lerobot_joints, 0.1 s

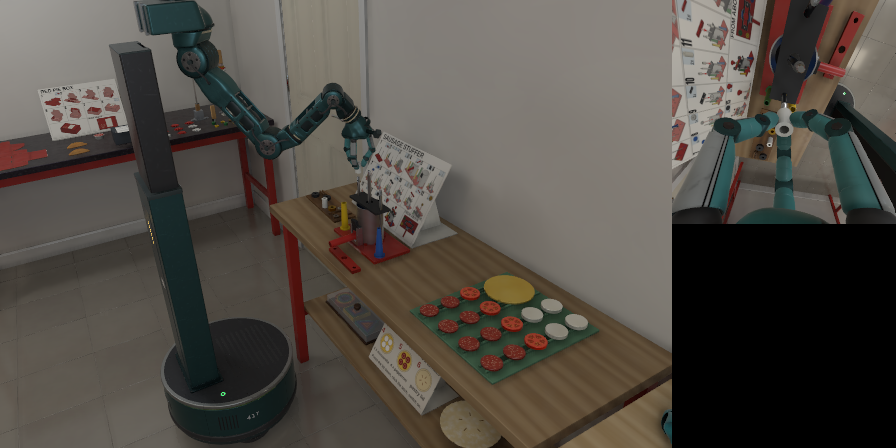R joints 39 32 102 16 -96 162, 477 -286 267, 0 0 -100, -97 26 0, 15, tips 0 -16 152, 14 8 152, -12 7 152. Torso joints 782. Base. Camera -345 -1714 906, 40 79 -46, 88 -48 -5
{"j1.pos": 39.3, "j2.pos": 31.5, "j3.pos": 101.9, "j4.pos": 15.7, "j5.pos": -95.6, "j6.pos": 162.5, "grip.pos": 10, "thumb_x.pos": 0.0, "thumb_y.pos": -16.4, "thumb_z.pos": 151.7, "index_x.pos": 14.4, "index_y.pos": 8.3, "index_z.pos": 151.8, "middle_x.pos": -12.2, "middle_y.pos": 7.1, "middle_z.pos": 152.0, "t1.pos": 781.5, "forward.pos": 0.0, "left.pos": 0.0, "turn_left.pos": 0.0}

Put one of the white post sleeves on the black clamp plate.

{"j1.pos": 39.3, "j2.pos": 31.1, "j3.pos": 101.6, "j4.pos": 15.6, "j5.pos": -94.7, "j6.pos": 162.1, "grip.pos": 0, "thumb_x.pos": 0.0, "thumb_y.pos": -6.7, "thumb_z.pos": 147.2, "index_x.pos": 1.8, "index_y.pos": 0.5, "index_z.pos": 144.4, "middle_x.pos": 0.9, "middle_y.pos": -0.5, "middle_z.pos": 144.6, "t1.pos": 781.5, "forward.pos": 0.0, "left.pos": 0.0, "turn_left.pos": 0.0}
